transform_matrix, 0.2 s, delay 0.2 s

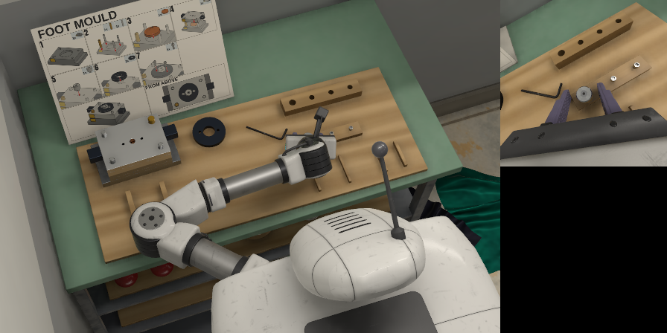R 695 -152 43, 65 -22 -73, -32 -95 0, 50. Base. Camera -196 278 1684, 46 -15 -88, -30 -95 1
matrix: 0.695 -0.318 0.645 0.695 -0.233 -0.948 -0.216 -0.152 0.680 0.000 -0.733 0.043; gripper: 0.050
base: 0.000 0.000 0.000

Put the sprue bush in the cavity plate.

matrix: 0.695 -0.320 0.644 0.695 -0.234 -0.948 -0.218 -0.152 0.680 0.000 -0.733 0.043; gripper: 0.000
